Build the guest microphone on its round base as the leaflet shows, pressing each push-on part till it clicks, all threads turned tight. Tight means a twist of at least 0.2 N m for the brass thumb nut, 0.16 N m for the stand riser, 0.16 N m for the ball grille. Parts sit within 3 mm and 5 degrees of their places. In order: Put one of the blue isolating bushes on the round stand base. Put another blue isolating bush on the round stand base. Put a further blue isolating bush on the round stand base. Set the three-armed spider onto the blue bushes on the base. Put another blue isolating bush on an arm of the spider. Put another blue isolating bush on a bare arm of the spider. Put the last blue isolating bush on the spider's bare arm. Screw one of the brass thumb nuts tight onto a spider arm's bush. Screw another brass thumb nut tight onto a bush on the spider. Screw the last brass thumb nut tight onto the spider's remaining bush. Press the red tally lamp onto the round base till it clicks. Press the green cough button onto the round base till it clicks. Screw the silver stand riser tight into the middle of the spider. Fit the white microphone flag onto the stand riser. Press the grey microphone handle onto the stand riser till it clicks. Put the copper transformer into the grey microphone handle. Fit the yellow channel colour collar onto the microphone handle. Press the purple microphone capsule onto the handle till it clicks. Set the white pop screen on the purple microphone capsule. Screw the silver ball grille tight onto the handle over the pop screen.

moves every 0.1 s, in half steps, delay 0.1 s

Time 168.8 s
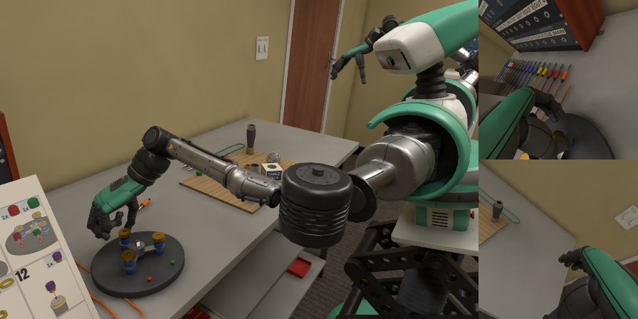C523 R608550566499600500418500557096t515488623i521606624m504606625r487607622l472604602e705532532 L445609395499600500593501537028t521474624i524431625m506430626r490460566l478461559e534560350

L494502460t491502500
L476502465t490496499
L465502482t492490498
L462500504t498487498
L471500526t503489499
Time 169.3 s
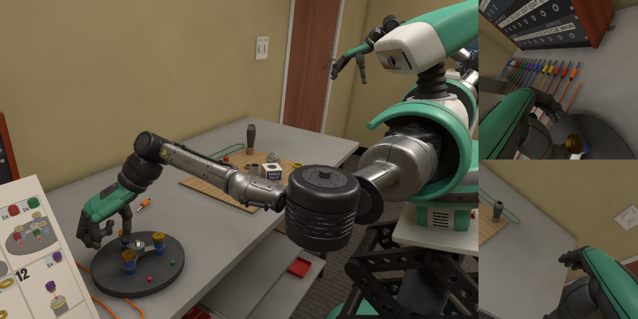C523 R608550566499600500418499557096t515488623i521606624m504606625r487607622l472604602e705532532 L442610388500600500593500538036t508481624i524431625m506430626r490460566l478461559e536560349

L486500539t506491500
L496500536t508496500
L499502522t508502501
L500500508t506505501
Lt502505501
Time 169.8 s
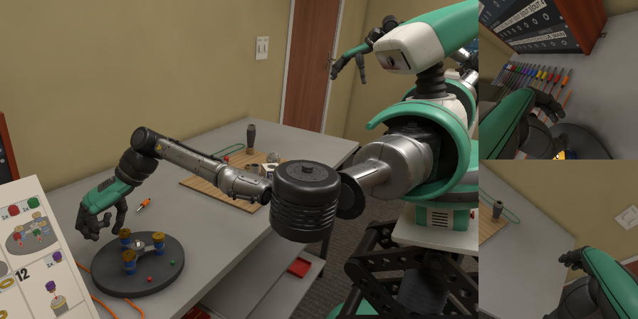C523 R608550566499600500418500557096t515488623i521606624m504606625r487607622l472604602e705532532 L439610395500600500593500537025t515470623i524431625m506430626r490460566l478461559e531561354

Lt500505501
hold
L500500498
hold
hold
Lt499500500
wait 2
L504500500
L508500500
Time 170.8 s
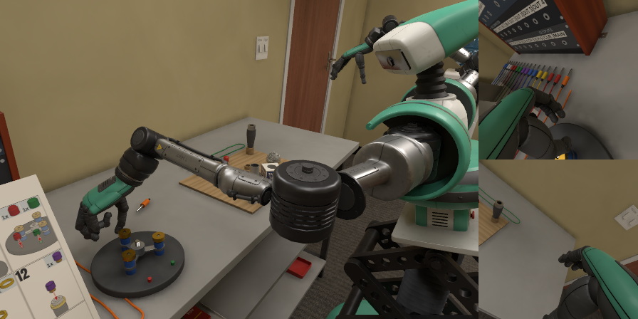C523 R608550566499600500418500557096t515488623i521606624m504606625r487607622l472604602e705532532 L439610395500600500593500538030t516475624i524431625m506430626r490460566l478461559e531561354

L512500499t499501500
L514500501
L514500501t497505501
L516500499t496506501
L516500499t495507501
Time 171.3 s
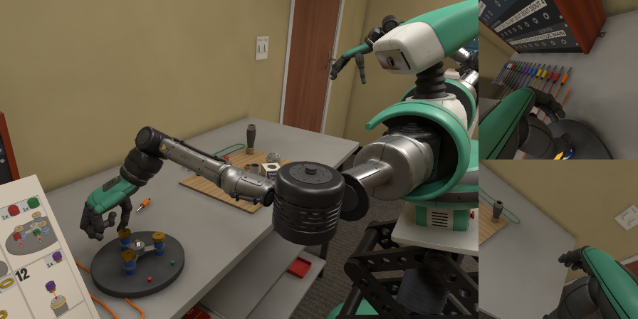C523 R608550566499600500418500557096t515488623i521606624m504606625r487607622l472604602e705532532 L441610396500600500593500538026t518472624i524431625m506430626r490460566l478461559e532561353

L514500497t495507501
L513500491t494508501
L513500487
L511500485t493505500
L509500485t492502499
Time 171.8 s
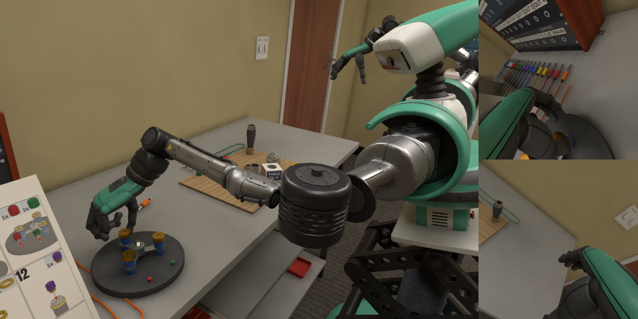C523 R608550566499600500418500557096t515488623i521606624m504606625r487607622l472604602e705532532 L444610395500600500593500538034t518480625i524431625m506430626r490460566l478461559e534561351

L509500485t492499499
L505500484t493496499
L501498484t494494499
L497498486t498492499
L497498486t501491499
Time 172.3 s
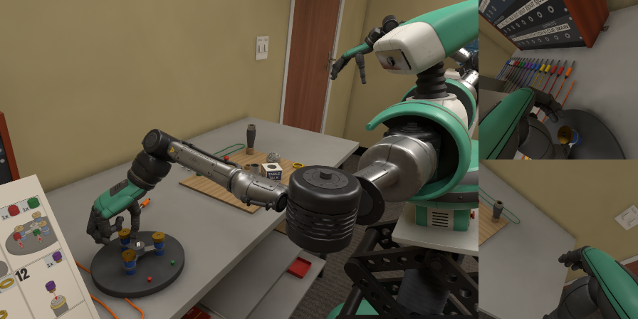C523 R608550566499600500418499557096t515488623i521606624m504606625r487607622l472604602e705532532 L446610392500600500593500538037t509482625i524431625m506430626r490460566l478461559e536560348

L495500486t502490499
L491500489t504490499
L490500495t505492499
L488498497t506493499
L486498497t506493499
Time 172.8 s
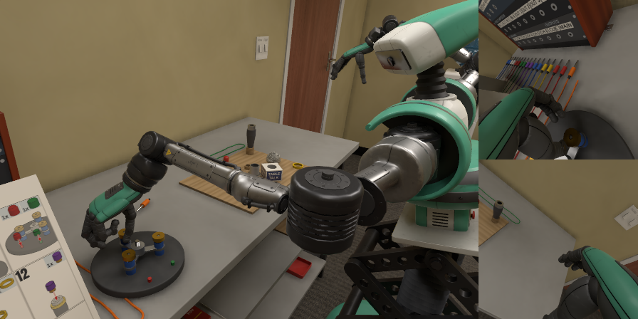C523 R608550566499600500418499557096t515488623i521606624m504606625r487607622l472604602e705532532 L444610389500600500593500537031t510477624i524431625m506430626r490460566l478461559e537560348

L486498499t507493499
L486500503t508493499
L487500509t508495499
L489500513t507499500
L491500513t507502501
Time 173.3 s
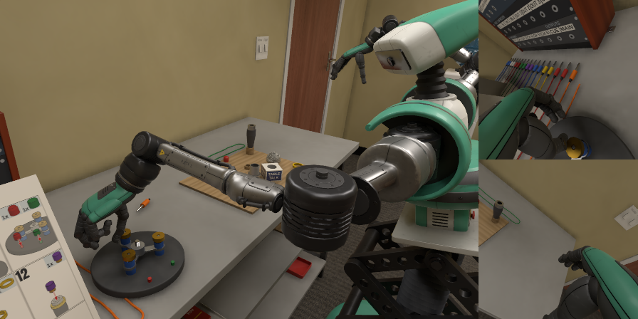C523 R608550566499600500418499557096t515488623i521606624m504606625r487607622l472604602e705532532 L441610389500600500593500537024t513469622i524431625m506430626r490460566l478461559e535561349

L491500515t507504502
L495502512t504506502
L499502514t503507502e491494509
L501502516t502508502
L501500518t502510502
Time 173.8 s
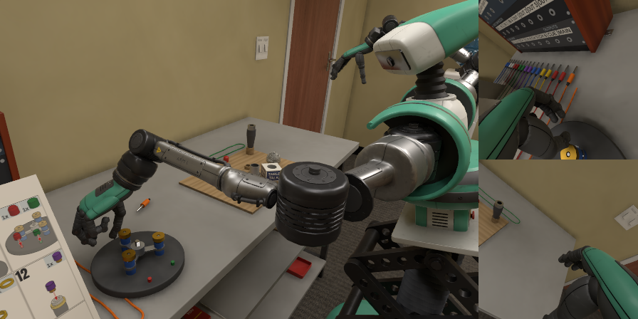C523 R608550566499600500418500557096t515488623i521606624m504606625r487607622l472604602e705532532 L439609391500600500593500538023t518468623i524431625m506430626r490460566l478461559e533560352

L503502518t501511501
L505500514t498510501
L509500509t497509501
L510500507t496509501
L512500503t495506500
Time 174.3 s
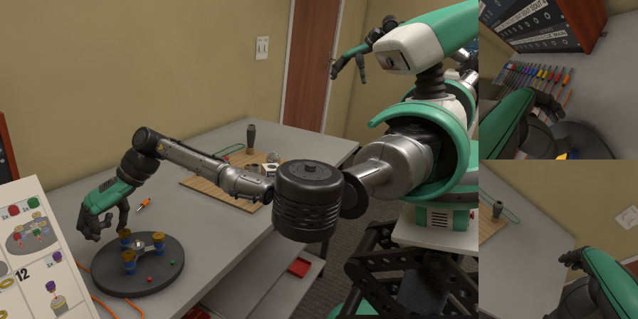C523 R608550566499600500418500557096t515488623i521606624m504606625r487607622l472604602e705532532 L440610395500600500593500537032t520478625i524431625m506430626r490460566l478461559e532560353

L514500503t494504500
L514500503t493504500
L516500503t493505500
L516500497t492506500
L515500491
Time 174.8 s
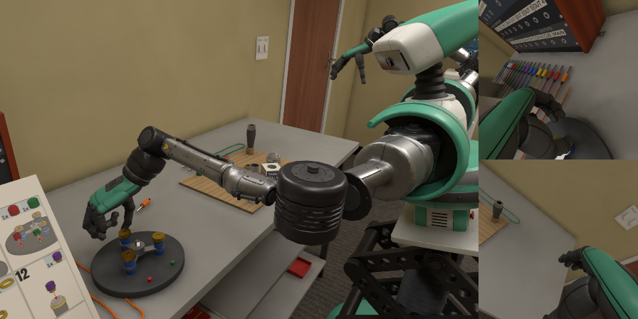C523 R608550566499600500418500557096t515488623i521606624m504606625r487607622l472604602e705532532 L443610396500600500593500538031t518476624i524431625m506430626r490460566l478461559e533560352

L511500487t492505500
L500500500500500500500t491505500
Lt489505500
Lt489504500
L502500494
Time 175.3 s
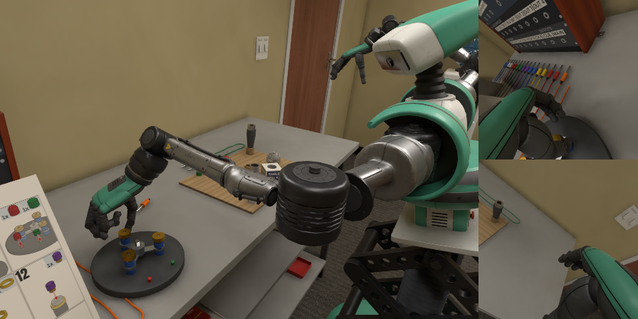C523 R608550566499600500418500557096t515488623i521606624m504606625r487607622l472604602e705532532 L443609396499600500593501538032t515478625i524431625m506430626r490460566l478461559e533560351

hold
Lt491502499
Lt491505499i500497500m500497499
L502496500498500498500
L502490506m500498500
L502480504
L502470500500496500500t496500499
L504464496500484500500t500498500
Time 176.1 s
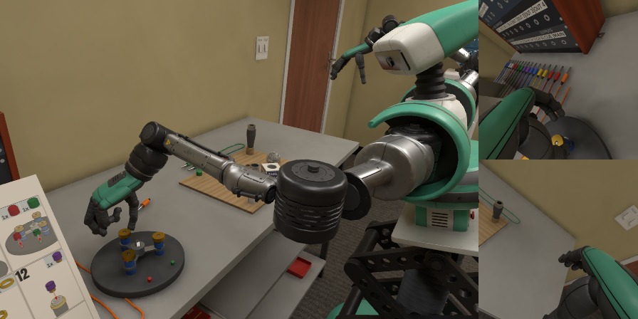C523 R608550566499600500418500557096t515488623i521606624m504606625r487607622l472604602e705532532 L443607397500600499592500538041t508484624i524428625m506428625r490460566l478461559e533560352

L508466496500474500500t505497501
L519482491500472500500t507497501
L525496488500474500500t506497500
L521508491500480500500t504498500
L514512495500488500500
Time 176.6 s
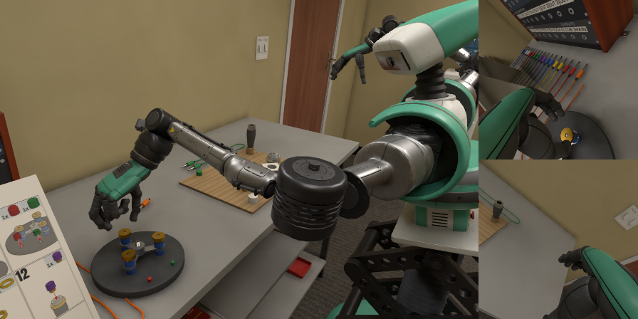C523 R608550566499600500418500557096t515488623i521606624m504606625r487607622l472604602e705532532 L447602395500600500582500557036t514479624i524428625m506428626r490460566l478461559e532559353

L506510498
L502504498500498498500
L500500500
hold
hold
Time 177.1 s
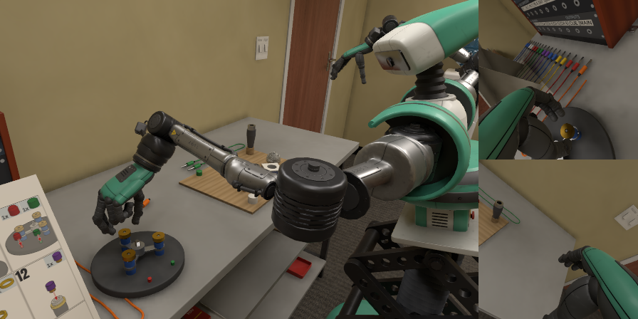C523 R608550566499600500418500557096t515488623i521606624m504606625r487607622l472604602e705532532 L448604395500600500580500560036t515479624i524428625m506428626r490460566l478461559e532560353

L500500500t500499500i500501500m500501500
L502512498t500495500i500505500m500505500
L502524496m500505500
L502528496t500495500i500505500m500506500
L500524498t500495500i500505500m500506500
L500514500t500498500i500505500m500506500
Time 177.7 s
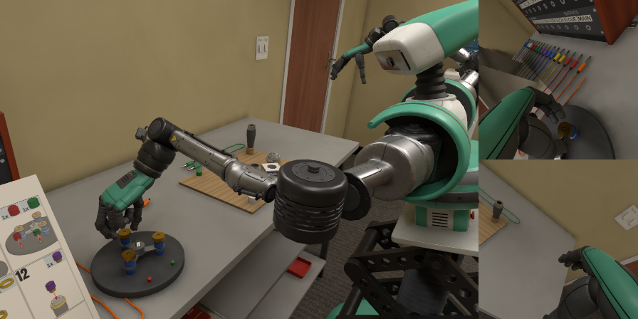C523 R608550566499600500418500557096t515488623i521606624m504606625r487607622l472604602e705532532 L448607394500600500580500560026t515474625i524433625m506433626r490460566l478461559e533560352

Lt500501500i500505500m500506500
L500500500i500505500m500506500
Li499506500m500501500
Lt501490498i499503499m500503498
Lt502477493i498508496m499509495r500500498l501500498
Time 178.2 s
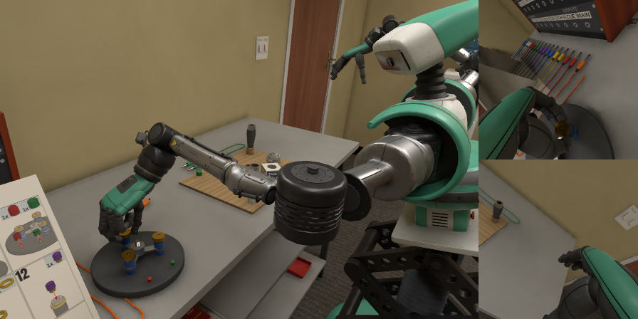C523 R608550566499600500418500557096t515488623i521606624m504606625r487607622l472604602e705532532 L448609394500600500580500560021t515475625i524439626m507439626r490460566l478461559e533560352

Lt503466487i497513494m499515492r500500497
L500500500500504500500t503474491i498512495m499512494l501499497
L500498500500520500500r500500497
L500498500500536500500t505474490i498513495m499513494r500500497l501499498
L498498500500546500500l500500498
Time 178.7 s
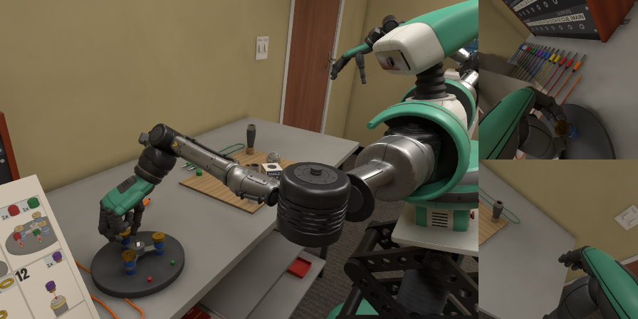C523 R608550566499600500418500557096t515488623i521606624m504606625r487607622l472604602e705532532 L449609394501600499585500553016t515471624i524439625m506440625r490460562l479460556e534560351

L498498500500548502500t502474491m500511495r500500497l500500498
L498498502500548502500
L498498502500548500500t499470488i498516494m500511495r500499497l500499498
L500498502502550500500t499468486i497517493m499512494l500499498
L500498504502550500500r500499498l500499498
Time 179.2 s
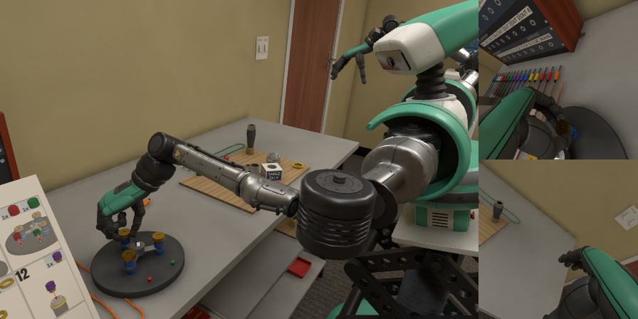C523 R608550566499600500418499557096t515488623i521606624m504606625r487607622l472604602e705532532 L448609394500600499599500512016t518471624i524439625m506442624r490460558l479459553e539560345

L500498504500548500500t499468487r500499498l500499498
L500498502500548500500t498469487i499519493
L500498502502550502500
L500498504502548502500t497469487m501510495r499498499
L500498502500536500500
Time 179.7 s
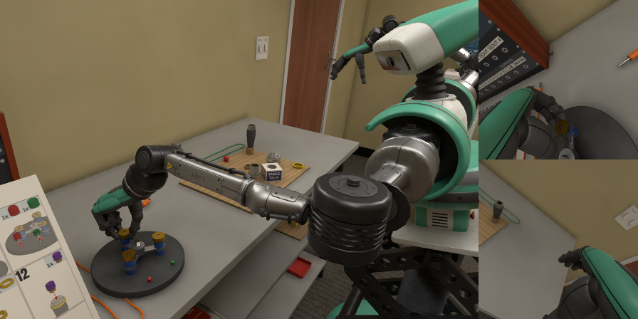C523 R608550566499600500418499557096t515488623i521606624m504606625r487607622l472604602e705532532 L448610394500600500595500469014t519470624i525439625m505443624r490459556l478458551e543559342

L500498502500524500500t496469487i495516493
L500498504500518500500
L502498504500516500500t494469487
L502498504500518500500
L502498504500518500500
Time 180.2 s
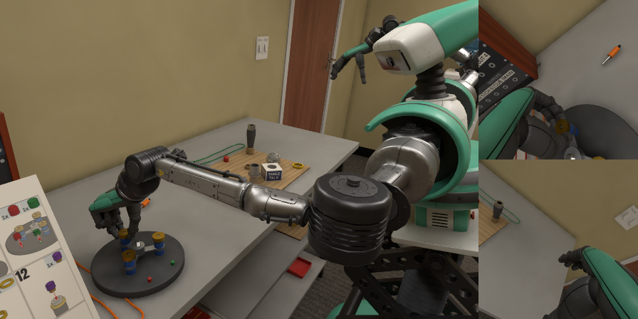C523 R608550566499600500418499557096t515488623i521606624m504606625r487607622l472604602e705532532 L448610394499600500587500451014t520470624i524438625m506443624r490457556l478458551e543559342

L502498504500518500500t492470487i497519493
L502498504500518500500
L502498504500518498500
L502498506498516498500
L502498506498516500500t491470487
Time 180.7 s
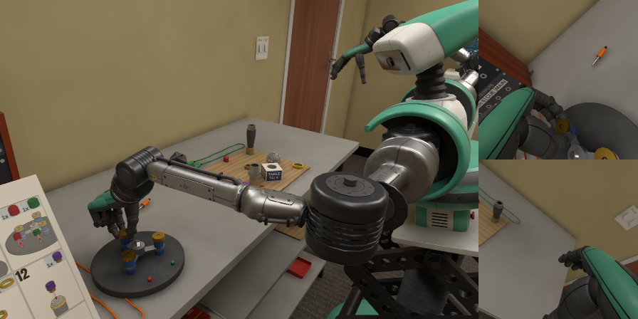C523 R608550566499600500418499557096t515488623i521606624m504606625r487607622l472604602e705532532 L448610394500600500579500439014t520470624i524437625m506444624r490457556l478458551e542559342

L502498506500518500500
L502498504500518500500
L502498504500518498500t489470487m500509496
L500498502500500500500
hold
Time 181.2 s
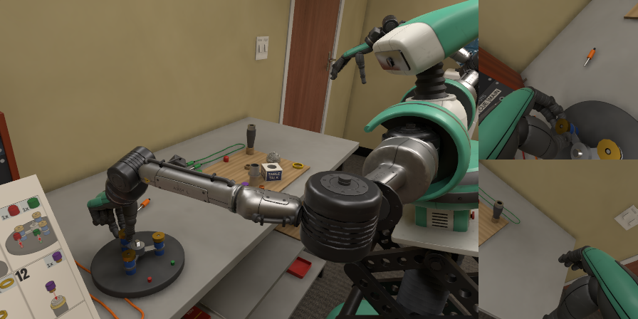C523 R608550566499600500418499557096t515488623i521606624m504606625r487607622l472604602e705532532 L448610394500600500570500429014t519470624i524438626m506444624r490457556l478458551e541560344

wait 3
L500500502t495472489i497517494m500508496
Lt495487496i499508497m500504498
Lt500501500i500499500m500499500
hold
L502498502t499501500i499498500m500498500
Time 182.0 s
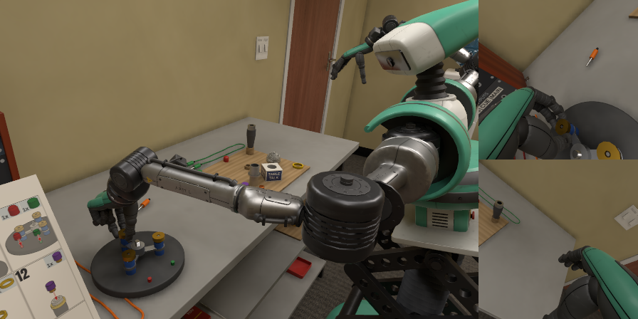C523 R608550566499600500418499557096t515488623i521606624m504606625r487607622l472604602e705532532 L448610394499600500573501432017t519472624i525437626m505443625r490457556l478458551e541560343

L502494500t498501500i500498500m500497500
L502482500t499503499i500496500m500495500
L502470506t498508500i500491500m501485500r500502504l500502504
L512466529500506500500t497510500i499491500m501481500r500501504l500501503
L522472557500512500500t498506500m501487500r500502507l501502506
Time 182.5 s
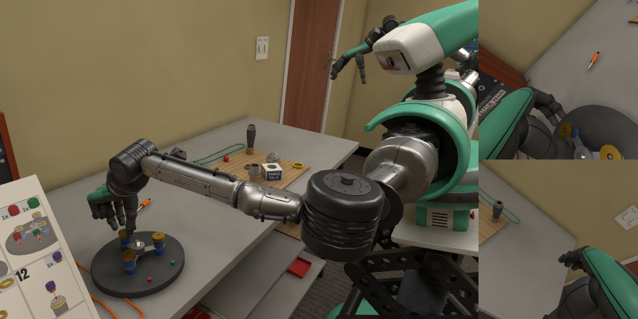C523 R608550566499600500418500557096t515488623i521606624m504606625r487607622l472604602e705532532 L448605395499600500573501431032t517478624i525430626m506433625r490458558l478459553e541559343

L529486582500516500500m500496500
L534500596500520498500t499499500r500500504l500500503
L536508600500522498500r500500502l500500502
L536508600500522500500r500500502l500500502
L536508600500524500500
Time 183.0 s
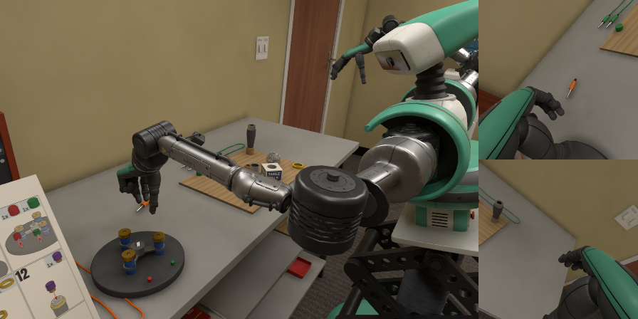C523 R608550566499600500418500557096t515488623i521606624m504606625r487607622l472604602e705532532 L456604418499600500560500420042t515482624i524425626m506425625r490459564l478460558e537560347

L536508600500526500500r500500502
L536508600500526498500e466502540
L536506600500526498500
L536504600500528500500
L536506600500528500500
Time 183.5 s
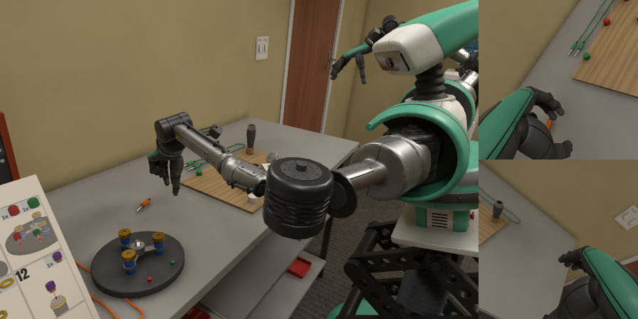C523 R608550566499600500418500557096t515488623i521606624m504606625r487607622l472604602e705532532 L466606444500600500540500408041t515481624i524425626m506425625r490459566l478461559e529561357

L536506600500528500500
L536504600500528500500
L536504600500528500500
L536502600500528500500
L536502600502528500500e477502580
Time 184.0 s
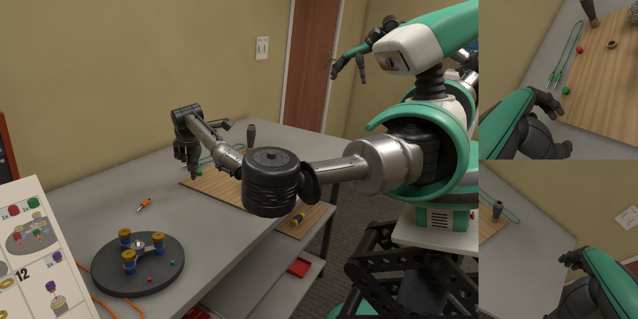C523 R608550566499600500418499557096t515488623i521606624m504606625r487607622l472604602e705532532 L476607470500600499515499401041t515481624i524425626m506425625r490459566l478461559e521564373

L536502600502526500500e481498583
L536500600500524500500
L536500600500524500500
L536498602500522500500
L536500600500522500500
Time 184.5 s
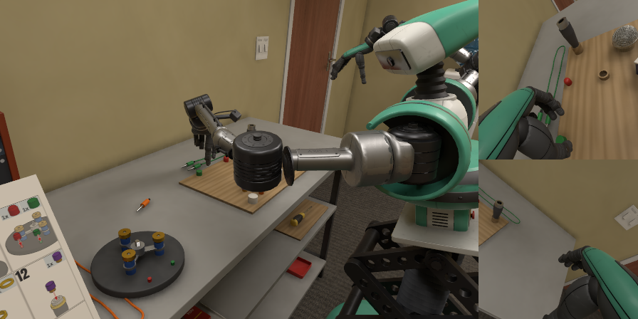C523 R608550566499600500418500557096t515488623i521606624m504606625r487607622l472604602e705532532 L485607496501600499492499400041t515481624i524425626m506425625r490459566l478461559e517565396

L536498600502520500500e510496598
L536500598502516500500e516494599
L532506590502510502500e522496591
L529514576500506502500
L517520545
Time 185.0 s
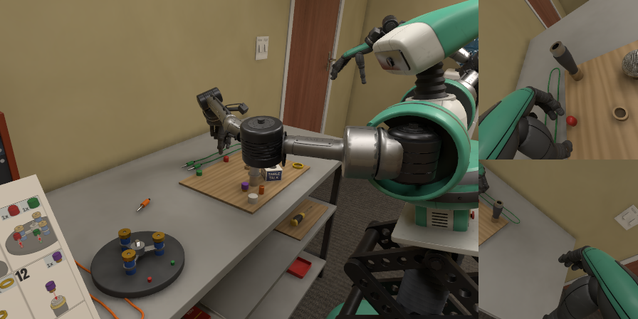C523 R608550566499600500418500557096t515488623i521606624m504606625r487607622l472604602e705532532 L494609521501600499478499403041t515481624i524425626m506425625r490459566l478461559e520565422

L507526518
L498518500
hold
hold
hold
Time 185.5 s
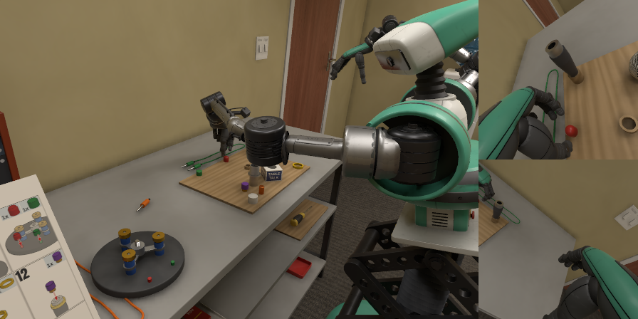C523 R608550566499600500418500557096t515488623i521606624m504606625r487607622l472604602e705532532 L495613525500600499477499403041t515481624i524425626m506425625r490459566l478461559e523566428

L504512500t500497500i500503500m500502501
L506526498t500495500i500506500m500504501
L504532498m500504500
L502528498t500496500i500506500m500506500
L500518500t500496500i500506500m500506500
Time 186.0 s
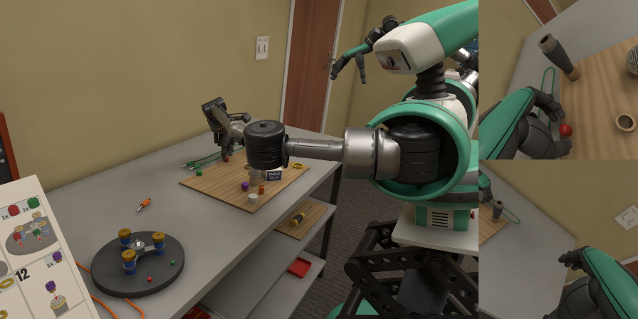C523 R608550566499600500418500557096t515488623i521606624m504606625r487607622l472604602e705532532 L496618525500600499477499403032t515477624i524431626m506428625r490459566l478461559e523568427

Li500506500
Lt500496500i500506500m500506500
Lt500496500i500506500m500506500
Lt500496500i500506500m500506500
Lt500496500i500506500m500506500
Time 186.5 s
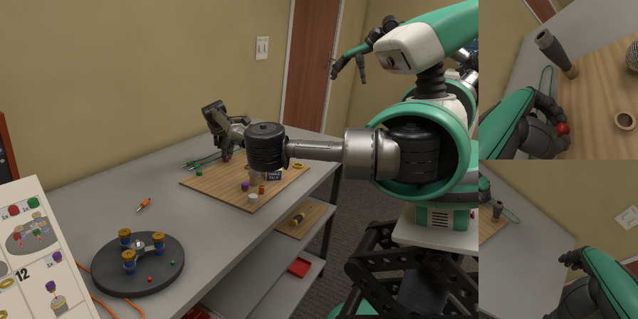C523 R608550566499600500418500557096t515488623i521606624m504606625r487607622l472604602e705532532 L496619525500600499477499403018t515472624i524440626m506438626r490459566l478461559e523569427

Lt500495500i500507500m500506500
Lt500501500i500501499m500506499
Lt500496499i499503499m500502499
Lt501490497i499504498m500502498r500500498l501500499
Lt501486496i499505498m500502498r500500497l501500497
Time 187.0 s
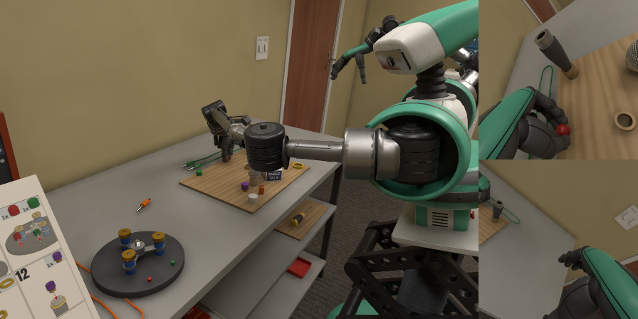C523 R608550566499600500418500557096t515488623i521606624m504606625r487607622l472604602e705532532 L496619525500600499477499403014t515472625i524443626m506442626r490459566l478461559e523569427

Lt501490497
L500496500t501490498i499506498m500505498r500500497
L500482496r500500497l501500498
L499468488l501499498
L493464456t502490497i498506498r500500497l500499498
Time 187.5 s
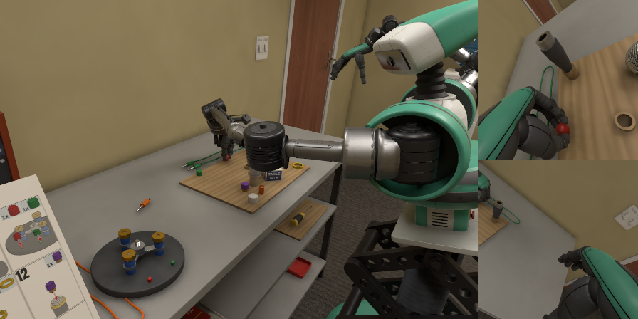C523 R608550566499600500418500557096t515488623i521606624m504606625r487607622l472604602e705532532 L496617524500600499477499403012t514470624i525444626m506442626r490459562l479460555e523569427

L487470421l500500498e471488416
L482476397500498498500t502489497r500499497l500500498e474490395
L481480391500496498500t502488497i498507498m500506498l500499498e481494391
L481480391500494498500t502487497r500499498l500499498e491494392
L483484391500492498500r500499498
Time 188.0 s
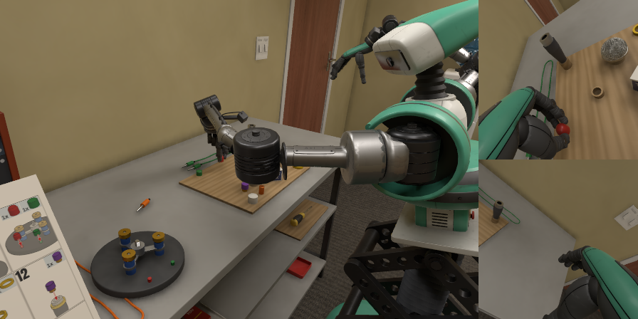C523 R608550566499600500418500557096t515488623i521606624m504606625r487607622l472604602e705532532 L492610503500600499479499402012t515470624i524444626m506442626r490459558l478459552e517566406

L481482391500490498500m499506497l500499499
L481486389498490500500
L481486389498490500500
L481486391500490498500
L481486391500488498500e531486414
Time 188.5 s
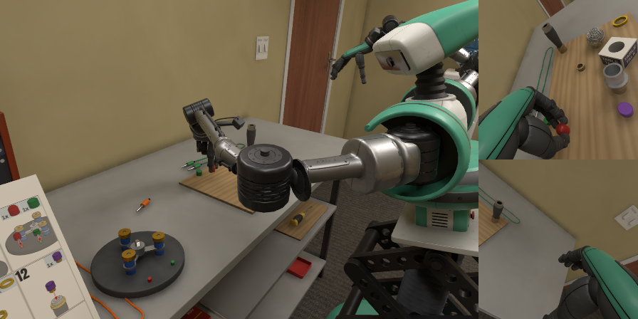C523 R608550566499600500418500557096t515488623i521606624m504606625r487607622l472604602e705532532 L487606474500600499488499401012t515470624i524444626m506442625r490458556l478458551e519566380

L481486391500488500500e535482418
L481486391500488500500
L481490391498488498500
L479488393498488498500
L479486393500488500500
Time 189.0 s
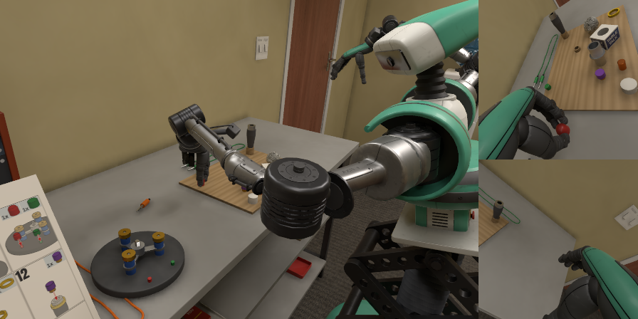C523 R608550566499600500418500557096t515488623i521606624m504606625r487607622l472604602e705532532 L482603446500600500499500400012t515470624i524444626m506442625r490458556l478458551e528562358

L481488391500488500500
L481488391500488500500
L479490391498488498500
L479492391498488498500
L479494391500488500500
